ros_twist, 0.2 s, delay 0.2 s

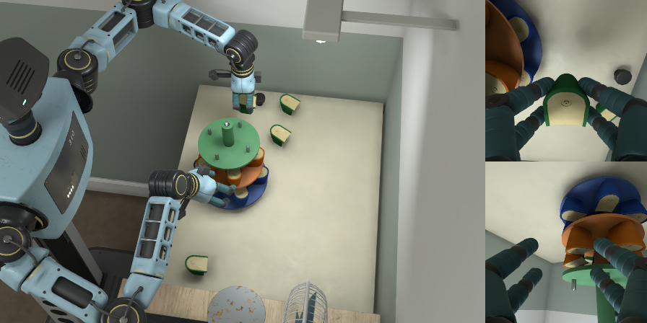R 430 94 208, 35 49 -79, -86 51 -7, 56, tips 19 -36 131, 19 36 131, -19 35 131, -19 -35 131. L 447 399 175, 1 0 -100, -10 100 0, 22, tips 19 19 128, 19 -19 129, -19 -26 131, -19 26 131. Base. Camera 671 -664 1537, -12 53 -84, 99 16 -4

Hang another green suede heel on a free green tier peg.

right_twist: {linear: {x: -0.055, y: -0.183, z: -0.158}, angular: {x: -0.15, y: 0.49, z: -1.20}}
right_gripper: {position: 0.056}
right_thumb: {thumb_x: 0.000, thumb_y: 0.000, thumb_z: 0.000}
right_index: {index_x: 0.000, index_y: 0.000, index_z: 0.000}
right_middle: {middle_x: 0.000, middle_y: 0.000, middle_z: 0.000}
right_ring: {ring_x: 0.000, ring_y: 0.000, ring_z: 0.000}
left_twist: {linear: {x: -0.086, y: -0.171, z: 0.167}, angular: {x: 0.00, y: 0.00, z: -0.58}}
left_gripper: {position: 0.007}
left_thumb: {thumb_x: 0.000, thumb_y: 0.000, thumb_z: 0.000}
left_index: {index_x: 0.000, index_y: 0.000, index_z: 0.000}
left_middle: {middle_x: 0.000, middle_y: 0.000, middle_z: 0.000}
left_ring: {ring_x: 0.000, ring_y: 0.000, ring_z: 0.000}
cmd_vel: {linear: {x: 0.000, y: 0.000}, angular: {z: 0.00}}
